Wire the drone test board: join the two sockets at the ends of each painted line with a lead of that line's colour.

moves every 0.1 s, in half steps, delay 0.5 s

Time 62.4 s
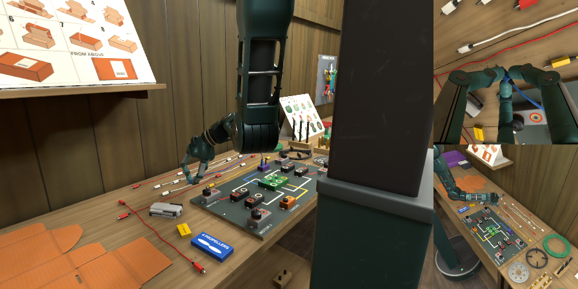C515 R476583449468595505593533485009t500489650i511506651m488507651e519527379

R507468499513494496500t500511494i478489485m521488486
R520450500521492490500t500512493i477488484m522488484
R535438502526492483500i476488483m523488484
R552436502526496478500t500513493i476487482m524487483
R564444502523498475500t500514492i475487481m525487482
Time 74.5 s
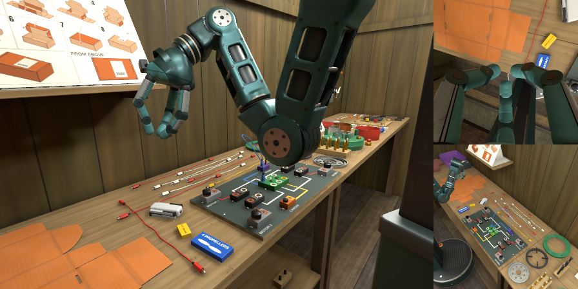C515 R472523372469594486586533538018t500483652i514508652m486508652e533526357

B455504416
R498500500 B457504418
B459504422
B461503427
B463503432
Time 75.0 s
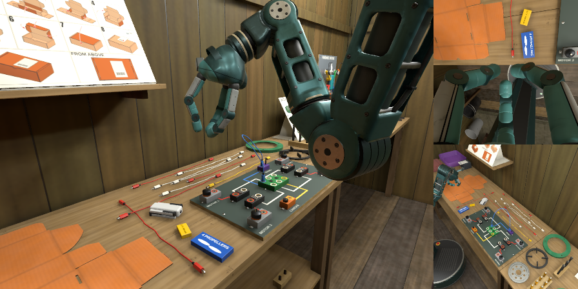C515 R496523372467594497594533509018t500483652i514508652m486508652e550526339

R498500501 B466503437
B469502441
B473502450
B476502456
B480502463
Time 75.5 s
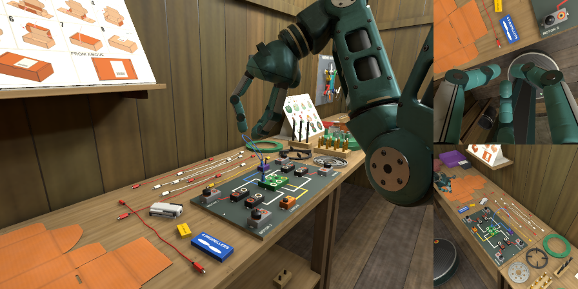C515 R518523366467594506592534482018t500483652i514508652m486508652e560526318

B485501471
R498500501 B489501479
B493501485
hold
B505501497
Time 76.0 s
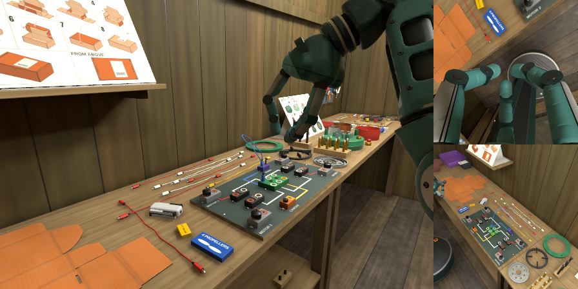C515 R531522357469594513587533463018t500483652i514508652m486508652e563526302

B514501498
B525501496
B535501493
B545500491
B553500491
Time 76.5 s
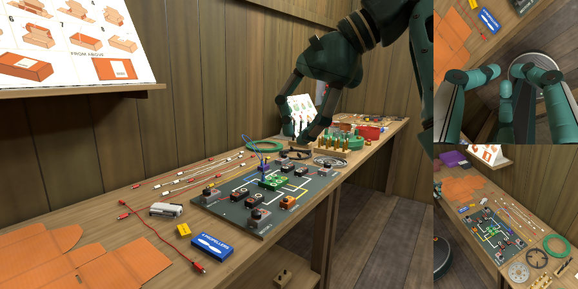C515 R535522354470594515584533458018t500483652i514508652m486508652e563526297

R502502503 B560499492
B566499494
B570499494
B571499496
B572499496
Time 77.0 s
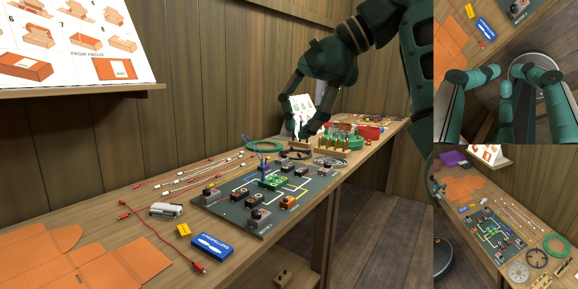C515 R540522365470594515585533459018t500483652i514508652m486508652e569526309

B572499497
B570498497
B565498498
B559499500
B553499503
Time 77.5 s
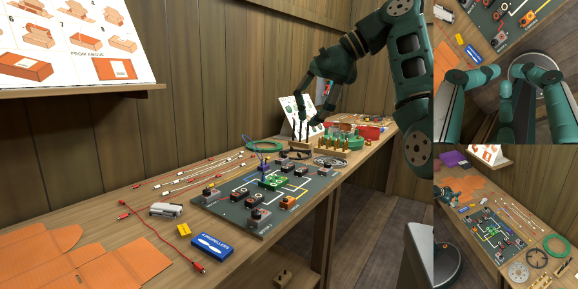C515 R557523395470594515584533458018t500483652i514508652m486508652e585526339

B545499502
B535499501
B525499502
B515499502
B506499503
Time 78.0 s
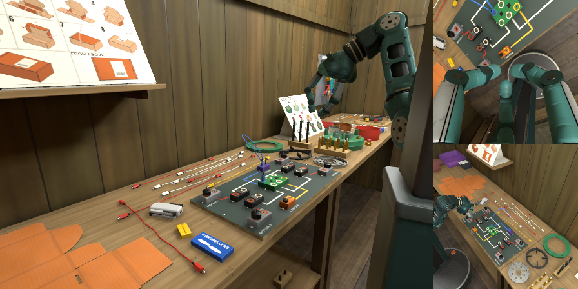C515 R575523426470594515584533457018t500483652i514508652m486508652e602526369

B502499507
B504499514
B508499523
B511499532
R501502506 B514499541
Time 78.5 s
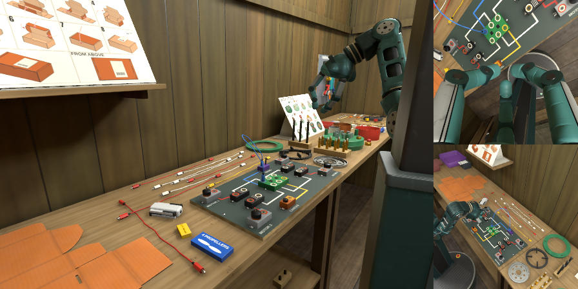C515 R583523441470594515584533457018t500483652i514508652m486508652e610526384

B516500549
B519500557
B521500563
B523501569
B525501577
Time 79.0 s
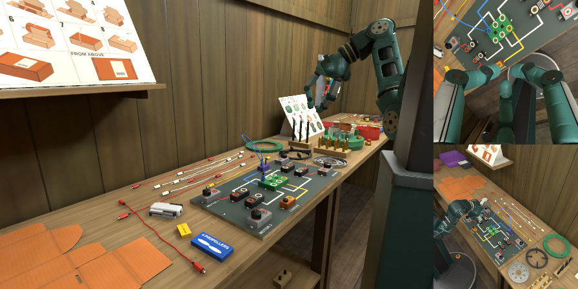C515 R578523442469594513586533462018t500483652i514508652m486508652e609526387

R499500502 B527501583
R498500500 B529502587
B530502591
B530502593
B531503594
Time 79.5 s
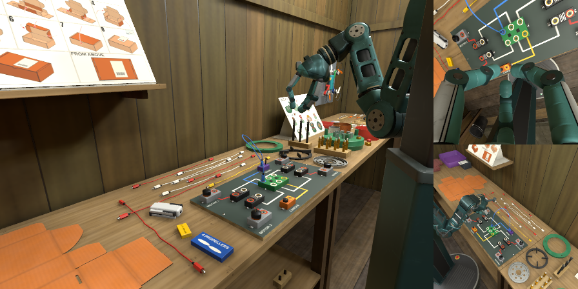C515 R564523445467594507592533479018t500483652i514508652m486508652e605526397

B531503596
B531503594
B531503592
B530503590
B529503586
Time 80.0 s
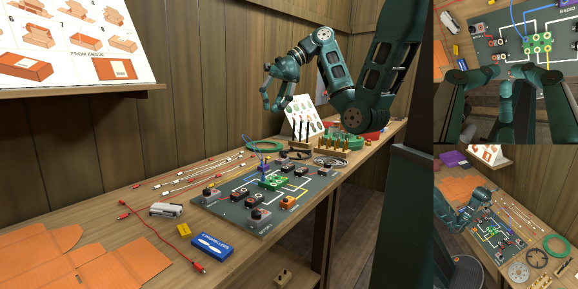C515 R543523445467594498594533506018t500483652i514508652m486508652e596526410

B528503581
B527503576
B524502570
B522502563
B520502557
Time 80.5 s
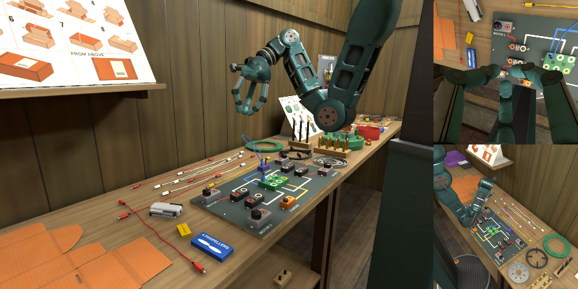C515 R520523437469594487587533535018t500483652i514508652m486508652e581526421

B518502550
B515502542
B512501533
R502500501 B509501525
B506501517
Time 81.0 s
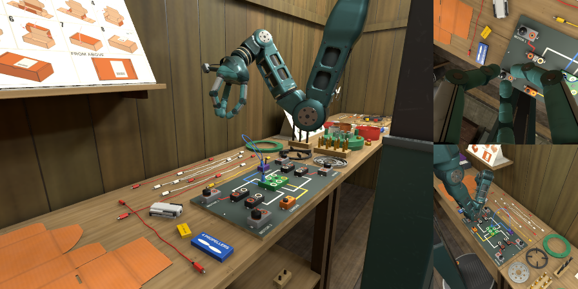C515 R503523426474594480575533557018t500483652i514508652m486508652e567526426

B503501509
hold
hold
R493496505509498508500 B500500500
R485492513519494518500
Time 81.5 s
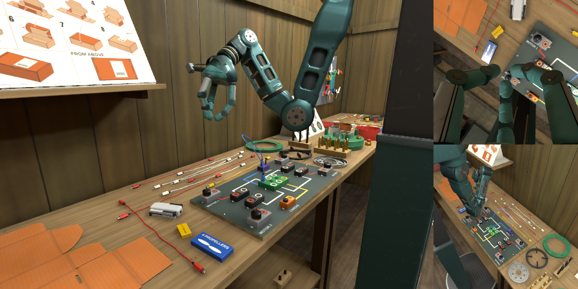C515 R496523418477594476566533567018t500483652i514508652m486508652e559526427

R477492528534490528500
R472496542542490534500
R471502558552490532500
R476508570556490527500
R488516581560492520500
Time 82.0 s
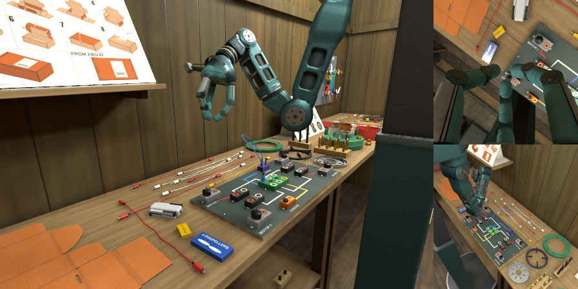C515 R495522417475594478564533569018t500483652i514508652m486508652e558526427

R501522588562494516500
R516526588563492509500
R529528589564492502500
R535532592563492493500
R535532595563492487500
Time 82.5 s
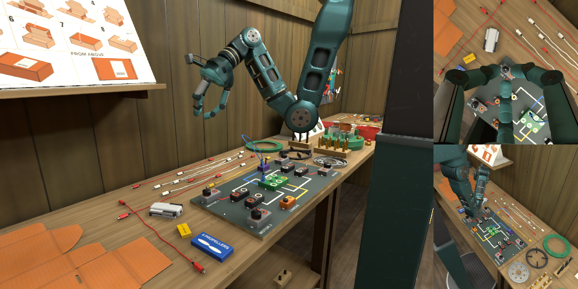C515 R488522430453587510550518585018t500483652i514508652m486508652e562527425

R534534593560488482500
R535536592558488475500
R539536590555486469500
R542536587551484465500
R543538583547484461500
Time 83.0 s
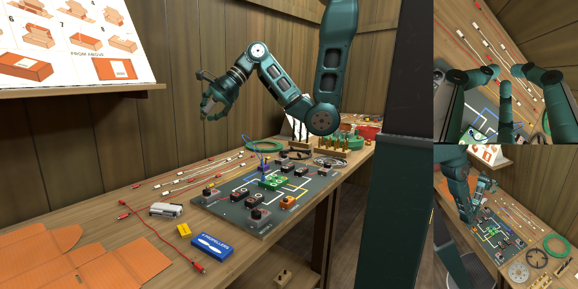C515 R492528454446568549544473586018t500483652i515508652m486508652e575528420

R544538579544482459500
R546538577542480454500
R546538575538478453500
R545538572532478451500
R545536569528476449500
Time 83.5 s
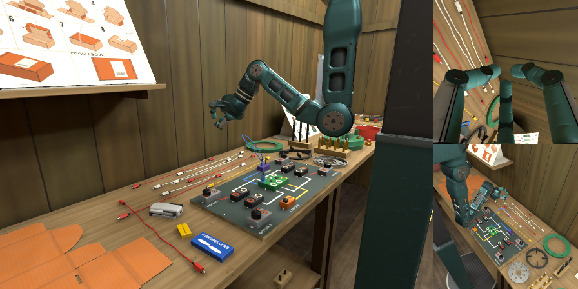C515 R502537478451548572522427564018t500483652i514508652m486508652e582528416

R547536567525476447500
R545536566520474445500
R544536562516474444500
R544536559512474443500
R545536555506474443500
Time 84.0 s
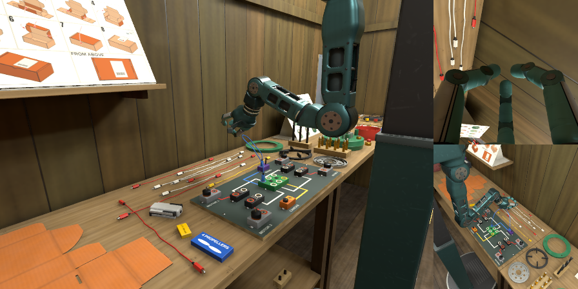C515 R514547498454540579479409535018t500483652i514508652m485508652e581528415

R543534553503472443500
R542532549500472443500
R540532545495472444500
R538532538491472445500
R537530534488470445500
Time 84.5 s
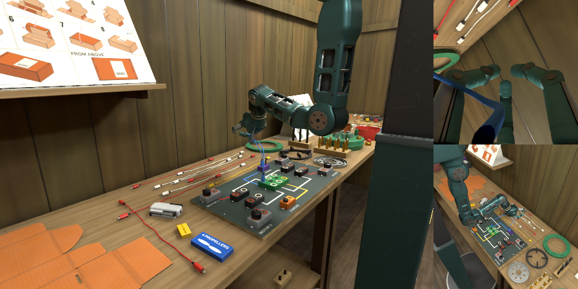C515 R525556514456549576433426509018t500483652i514508652m486508652e576528420

R537530528485470445500
R536530525484470447500
R536528520481470447500
R535518521478466447500
R536512523471462446500
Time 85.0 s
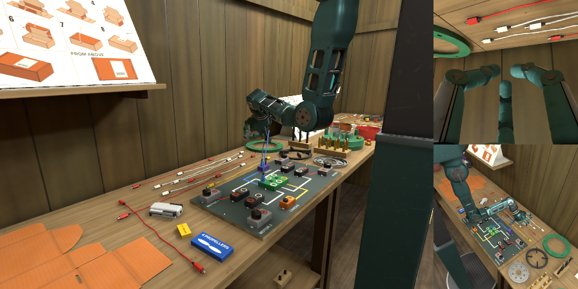C515 R536566526468569564406467489018t500483652i514508652m485508652e571527430

R541510524462456446500
R507498510502502507500 B500500500
hold
B500500500
R483474530506516555500
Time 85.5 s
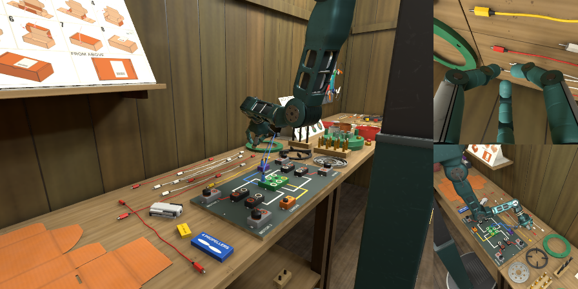C515 R545576529492586551405509470018t500483652i514508652m485508652e566526438

R480470531
hold
hold
hold
R497496506
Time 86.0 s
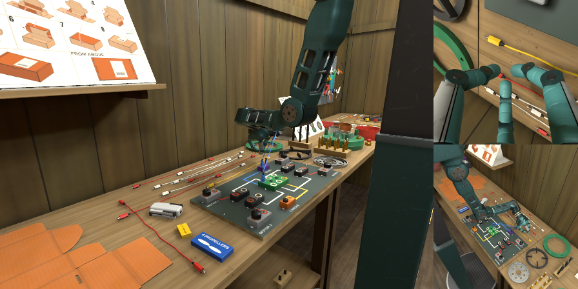C515 R550582525514588546416535459018t500483652i515508652m485508652e564525438

hold
R505496507489492500500
hold
hold
hold
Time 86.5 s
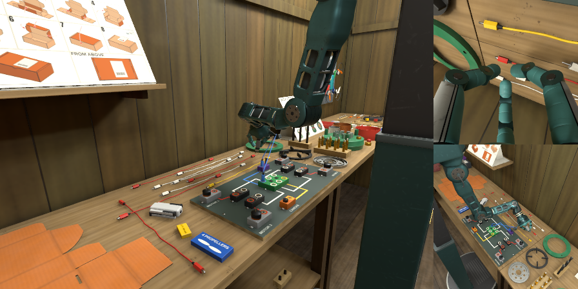C515 R547578528499585553406517471018t500483652i515508652m485508652e566526437

hold
hold
R500494506490492502500
R494486503493496513500
R487478499494502524500
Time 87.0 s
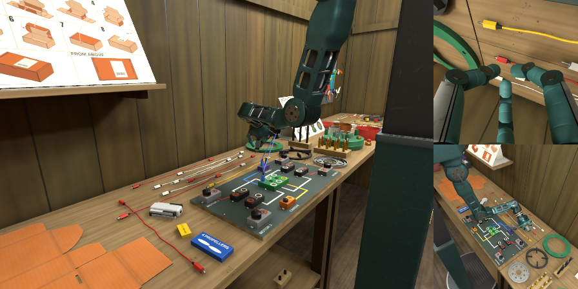C515 R547578528499585552406517471018t500483652i515508652m485508652e565526437

R484474494496504531500
R481474491497506533500
R481474488498508534500
R478476488500512533500
R478476488503512532500
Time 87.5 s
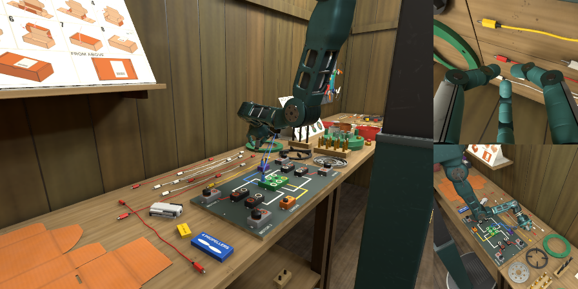C515 R546577528498585553405515472018t500483652i515508652m485508652e566526437

R478478488504514531500
R481478488504514531500
R480476489504514531500
R481478488504514531500
R480478489504514531500
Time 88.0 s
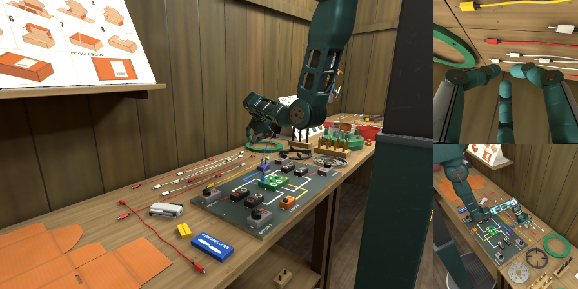C515 R541571526479581555403488481018t500483652i515508652m485508652e568527434

R480478489505514532500
R480478487504514531500
R480478484503514530500
R479480478500514527500
R479480475498516528500
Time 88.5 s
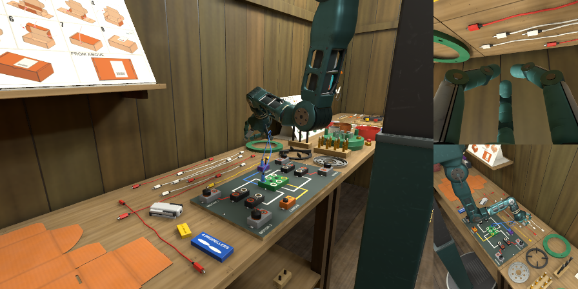C515 R536565524465571562408462492018t500483652i515508652m485508652e571527430

R479482472498516528500
R479482472497514527500
R478480471494514527500
R478480471494514527500
R480482471494514527500
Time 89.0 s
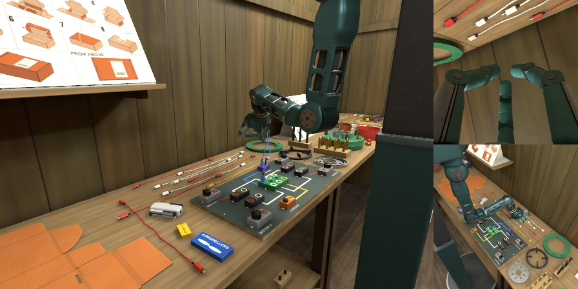C515 R530559520457559568421439502018t500483652i515508652m485508652e573528425

R479480470491514527500
R479480470490514526500
R478480468490514526500
R480482471491512524500
R488488481494508516500
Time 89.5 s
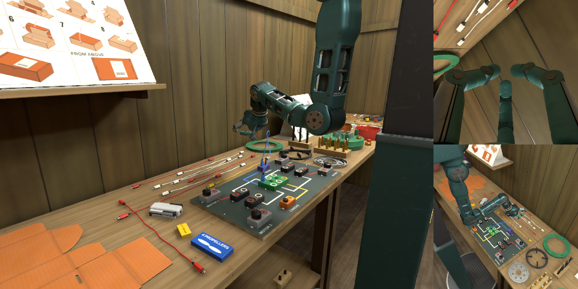C515 R524554513453550573439422514018t500483652i515508652m485508652e576528420

R495496493
hold
R499500501
hold
hold
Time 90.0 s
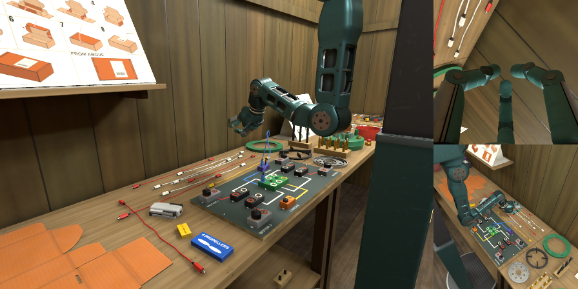C515 R519549505452545575461412527018t500483652i515508652m485508652e578528417

R498492496496506510500
R495484493491512522500
R489486482481520532500
R483496471470524538500
R479508461462526538500
R479518458459524536500
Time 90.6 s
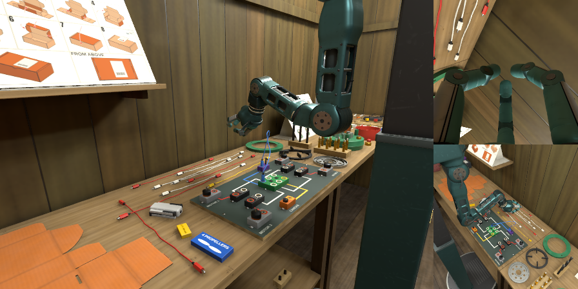C515 R518548504452545575463412529018t500483652i515508652m485508652e578528417

R477526454455524531500
R477532454450522527500
R474536454447522522500
R476538456447522519500
R474540457445522515500
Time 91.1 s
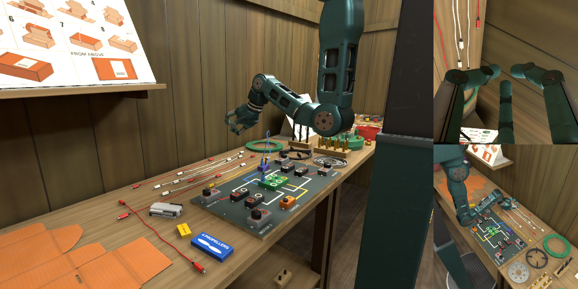C515 R515546499453547575494414550018t500483652i515508652m485508652e579528416

R477542460444520511500
R479544461444520505500
R479544464442520501500
R480544465442518498500
R482542470442518495500
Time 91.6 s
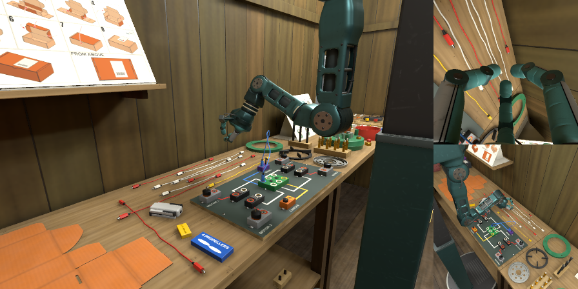C515 R509555487455566560525445579018t500483652i515508652m485508652e579528417

R483542474443518491500
R485542478443518488500
R488542481444518487500
R490542485447518484500
R493534490457516485500
